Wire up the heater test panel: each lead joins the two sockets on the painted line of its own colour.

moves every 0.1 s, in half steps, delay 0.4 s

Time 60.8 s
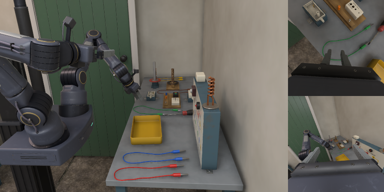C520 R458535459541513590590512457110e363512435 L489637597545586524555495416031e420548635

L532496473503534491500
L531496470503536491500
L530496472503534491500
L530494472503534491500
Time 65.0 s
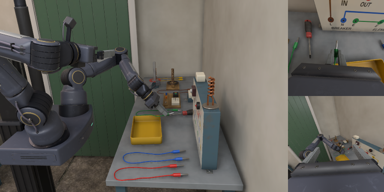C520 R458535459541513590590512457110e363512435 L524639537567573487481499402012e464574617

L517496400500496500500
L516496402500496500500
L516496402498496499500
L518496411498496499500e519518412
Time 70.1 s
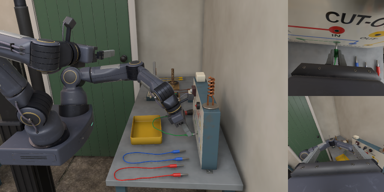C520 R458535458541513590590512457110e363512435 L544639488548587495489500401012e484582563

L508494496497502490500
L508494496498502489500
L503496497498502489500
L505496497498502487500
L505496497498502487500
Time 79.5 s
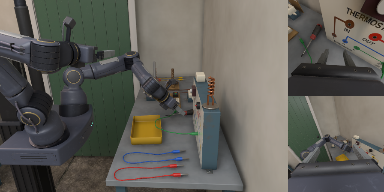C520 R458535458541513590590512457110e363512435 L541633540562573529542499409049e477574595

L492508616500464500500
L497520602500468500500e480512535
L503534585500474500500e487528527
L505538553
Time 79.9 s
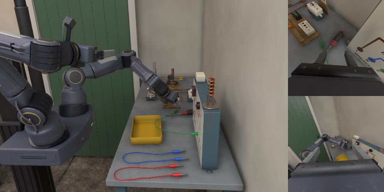C520 R458535458541513590590512457110e363512435 L540634566552573544565500424058e471574606

L504534525500496500503
L502518507
L499504502
hold
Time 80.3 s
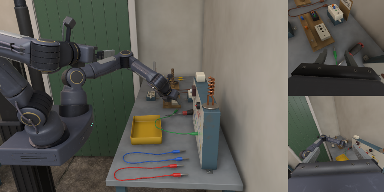C520 R458535459541513590590512457110e363512435 L540641584543574553578500437058e468578613

hold
hold
hold
hold
hold
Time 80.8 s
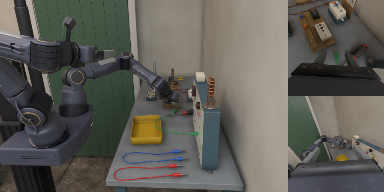C520 R458535458541513590590512457110e363512435 L540643585542573553578500438061e468579613

L499498497
hold
L499498497
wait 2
L497504497500490500485
L498512493500480500466
L499518491503474499500
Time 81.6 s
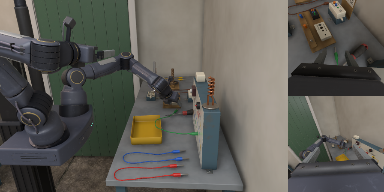C520 R458535458541513590590512457110e363512435 L541643585542573553578500438061e468579613

L499522491503474499465
L499530497500482500500
L499536504
L499524504500498500500
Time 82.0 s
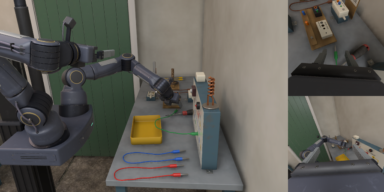C520 R458535458541513590590512457110e363512435 L541646584536573558585500448054e472582608

hold
L500498500
L500498500500500500488
hold
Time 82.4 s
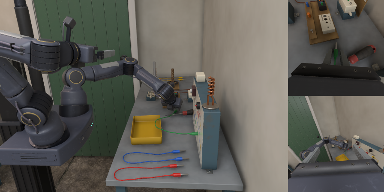C520 R458535459541513590590512457110e362512435 L541652584530573561589500455026e474586605

hold
hold
L497500501
L497506501
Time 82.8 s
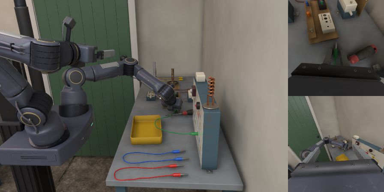C520 R458535458541513590590512457110e362512435 L541652584530573561589500455017e474586604

L498512499
L498510499
hold
hold
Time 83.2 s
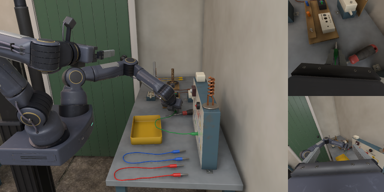C520 R458535458541513590590512457110e363512435 L541653584530573561589500455014e474587604

L499502502498500499493
L497502501498500499493
L497502501500500500493
hold
L500502500
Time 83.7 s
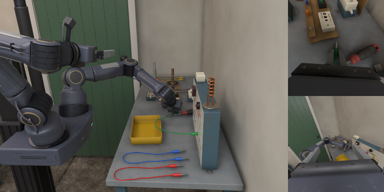C520 R458535458541513590590512457110e363512435 L541654584531573561589500455014e474587604

hold
hold
hold
hold
L498476499
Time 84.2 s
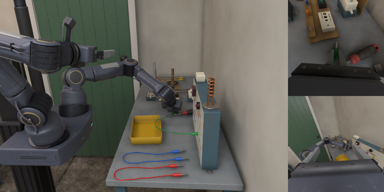C520 R458535458541513590590512457110e363512435 L541654584531573561589500455013e474587604

L499450497498502499500
L498434482500508500500
L494440466500516500500
L496458454500524500500e497482501
L496478448500532500500
L497490440500536500500
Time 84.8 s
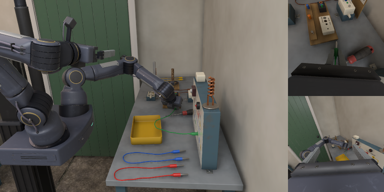C520 R458535459541513590590512457110e363512435 L541646582532573560588500453013e474582605

L496494437500536500500
L495496435500536500500
L495496433500538500500
L493496432500538500500
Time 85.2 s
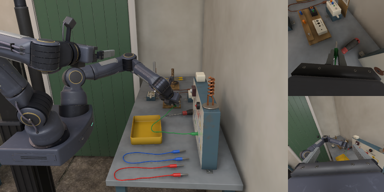C520 R458535458541513590590512457110e363513435 L540640571545573551575500434013e473578605

L493496432500536500500
L493496434498536499500e505504491
L493496432498536499500
L493496434500536500500
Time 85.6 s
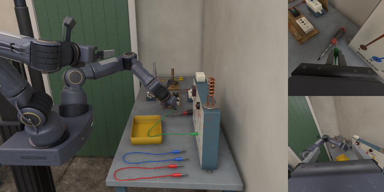C520 R458535458541513590590512457110e363513435 L540639556557573537554500416013e474577603

L491496432500538500500
L491494434500536500500
L491496434500536500500
L491496434498536499500e504508493
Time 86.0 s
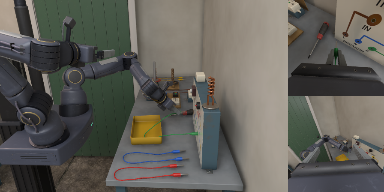C520 R458535458541513590590512457110e363512435 L538639541565573520530500404013e475576601

L493496439498534499500
L506496451500526500500
L522498467500516500500
L529498482
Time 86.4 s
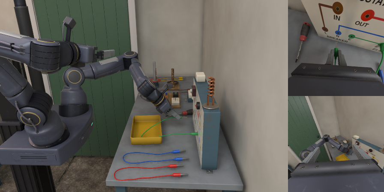C520 R458535458541513590590512457110e363512435 L537638526568573502502500400013e476576598

L527498494
L517498499
hold
hold
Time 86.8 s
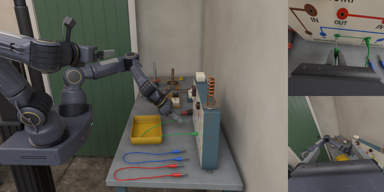C520 R458535458541513590590512457110e363512435 L541638518568573492489500401013e478577595

hold
hold
hold
hold
L497498503
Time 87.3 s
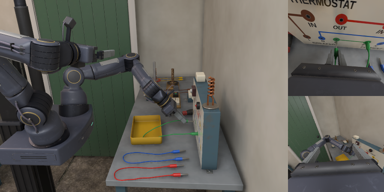C520 R458535458541513590590512457110e363512435 L543638518568573492489500401013e478577594

hold
L499498502
hold
L500498500500502500500
L504498499
L510498501
L513500500
